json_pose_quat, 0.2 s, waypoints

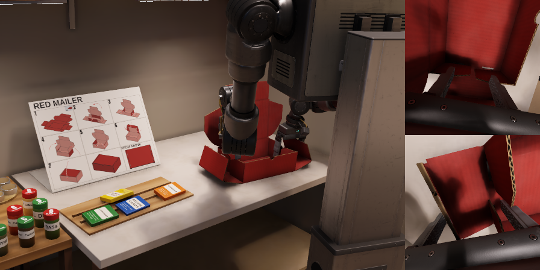R 573 -157 30, 9 7 -99, -24 97 5, 104. L 492 108 89, 3 -8 -100, -98 -19 -1, 67. Base. Camera -1029 741 741, 89 -30 -34, -31 -95 5
{"right": {"position": [0.573, -0.157, 0.030], "rotation": [0.051, -0.121, 0.991, 0.031], "gripper": 0.104}, "left": {"position": [0.492, 0.108, 0.089], "rotation": [0.024, 0.770, -0.637, 0.036], "gripper": 0.067}, "base": [0.000, 0.000, 0.000]}

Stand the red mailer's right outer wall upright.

{"right": {"position": [0.570, -0.146, 0.039], "rotation": [0.070, -0.120, 0.989, 0.051]}, "left": {"position": [0.493, 0.108, 0.083], "rotation": [0.028, 0.771, -0.636, 0.034], "gripper": 0.068}}
